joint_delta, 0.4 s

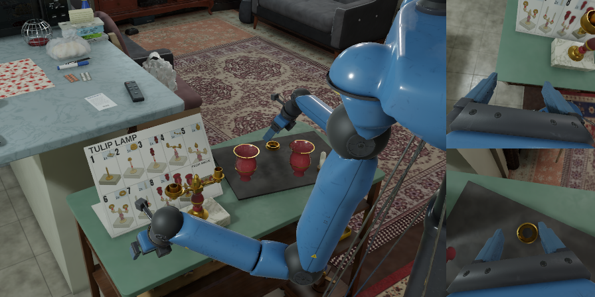R joints 34 24 66 17 -65 145, 602 -484 800, 50 -2 -87, -4 -100 0, 72. L joints 25 5 106 27 -88 133, 533 326 879, 51 -27 -82, -45 -89 2, 94. Torso joints 678. Base. Camera -124 999 1783, 46 -71 -54, -84 -55 0

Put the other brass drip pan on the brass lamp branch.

R507514464500524501500 L500500500499500500500 B500500500
